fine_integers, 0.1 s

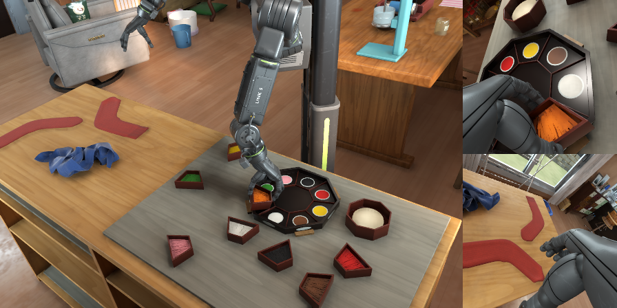R 566 -59 1135, 0 0 -100, 100 0 0, 81, tips 13 -10 103, 18 89 104, 3 90 105, -11 90 102, -24 88 86. L 209 576 909, 31 5 -95, 95 -10 31, 53, tips 13 -4 105, 20 -70 105, 5 -70 105, -8 -34 54, -18 -33 49. Base. Camera 312 1418 1681, -3 -80 -59, -99 10 -9
56553,-5918,113469,-22213,-22212,51,8060,1253,-1035,10329,1775,8898,10428,330,8962,10528,-1055,8989,10218,-2367,8784,8576,20907,57639,90891,21645,19813,3982,5276,1266,-446,10467,1983,-6963,10538,534,-7000,10533,-799,-3412,5364,-1769,-3308,4901,0,0,0

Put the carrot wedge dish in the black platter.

56543,-5935,113476,-22212,-22213,26,8060,1252,-1034,10329,1776,8898,10428,330,8961,10528,-1056,8989,10218,-2367,8783,8577,20893,57584,91838,21804,20398,3310,3711,1380,-2213,10365,1957,-6042,10427,530,-6100,10333,-802,-3409,5236,-1710,-3306,4790,-1,0,-1
